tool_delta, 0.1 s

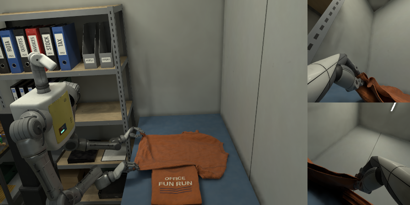R -178 994 1295, 88 37 29, 36 -93 11, 0, tips 17 41 135, 26 54 136, 6 53 136, -11 52 132. L -155 994 1712, 96 28 4, -17 69 -70, 0, tips 17 -42 134, 27 -54 136, 7 -51 135, -11 -52 132. Base. Camera 1077, -3 40 92, 100 7 0

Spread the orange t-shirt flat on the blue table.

R507483498507497501500t506543477i492476488m499487492 L485508495497494504500t506460478i491524488m499512493r500499500 B500500500
